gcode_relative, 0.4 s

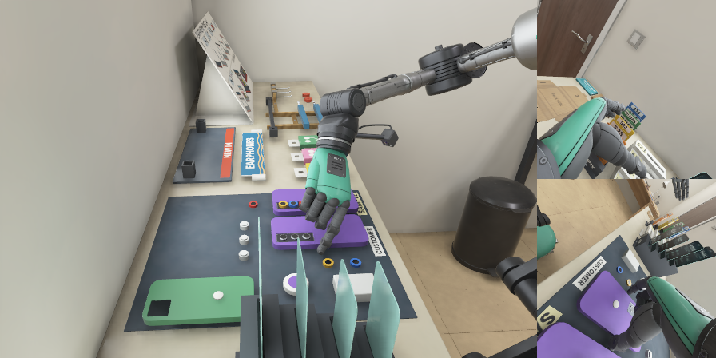R 486 -154 15, 33 1 -94, 0 100 1, 59, tips 15 -4 124, 15 98 125, 6 43 70, -10 42 61, -22 40 55. L 397 436 240, 76 -60 -24, -63 -78 -3, 96, tips 15 12 123, 21 -106 124, 4 -106 125, -13 -107 122, -28 -104 102. Base. Camera 592 375 431, -3 -86 -51, -100 5 -1

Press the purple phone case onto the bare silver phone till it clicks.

T1 G91 G1 X0.0 Y-0.1 Z14.0 A0.0 B0.0 C0.0 S59.4
T1 M100 (middle) 0.0 -0.1 1.6
T1 M100 (ring) 0.0 1.2 2.3
T1 M100 (little) -0.2 0.2 2.5
